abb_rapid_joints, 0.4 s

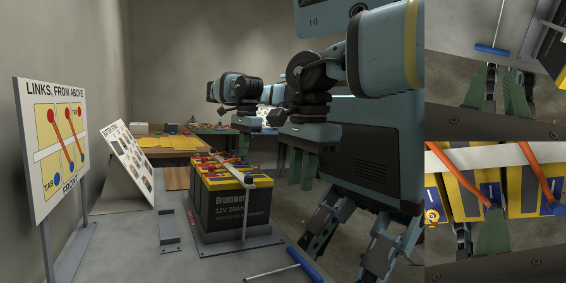R joints 119 46 -89 132 91 -91 88, 368 -163 199, 0 0 -100, -2 -100 0, 0. L joints 131 32 -101 116 101 -82 73, 417 106 207, -5 0 -100, -16 -99 1, 22. Torso joints 393. Base. Camera 752 364 352, -44 -88 -19, -90 44 5
T_ROB_R: MoveAbsJ [118.7,45.6,-89.1,132.4,91.5,-90.6,87.7], vmax, fine, tool0;
T_ROB_R: g_MoveTo 0.0;
T_ROB_L: MoveAbsJ [130.5,32.2,-101.2,116.4,100.6,-81.5,72.9], vmax, fine, tool0;
T_ROB_L: g_MoveTo 21.8;
Set_torso [393.0];
Set_base [0.0,0.0,0.0];

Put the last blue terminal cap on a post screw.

T_ROB_R: MoveAbsJ [122.3,59.3,-87.7,134.4,95.7,-92.6,69.6], vmax, fine, tool0;
T_ROB_R: g_MoveTo 27.7;
T_ROB_L: MoveAbsJ [130.8,32.2,-101.0,116.4,100.8,-81.8,73.0], vmax, fine, tool0;
Set_torso [391.3];
Set_base [0.1,-0.1,0.0];
